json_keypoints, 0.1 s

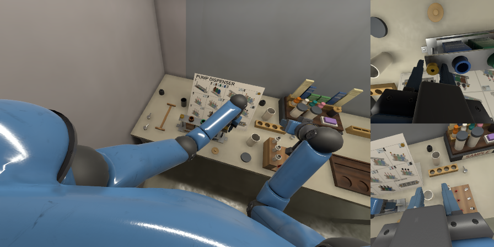R 541 -311 1125, 71 -3 -70, -4 -100 0, 40. L 564 -79 937, 0 0 -100, 30 95 0, 37. Base. Head 18 58. Camera 96 21 1653, 50 16 -85, 31 -95 0
{"right": {"points": [456.3, -307.2, 1209.0, 542.6, -280.8, 1124.4, 540.2, -340.9, 1124.6]}, "left": {"points": [563.7, -78.9, 1057.5, 572.8, -51.8, 937.5, 555.6, -106.3, 937.5]}, "base": [0.0, 0.0, 0.000], "head": [0.310, 1.017]}

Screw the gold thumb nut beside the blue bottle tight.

{"right": {"points": [456.2, -307.2, 1209.0, 542.5, -280.8, 1124.4, 540.1, -340.8, 1124.5]}, "left": {"points": [564.2, -78.5, 1057.9, 570.3, -50.6, 937.9, 559.2, -106.6, 937.9]}, "base": [0.1, 0.1, 0.000], "head": [0.308, 1.017]}
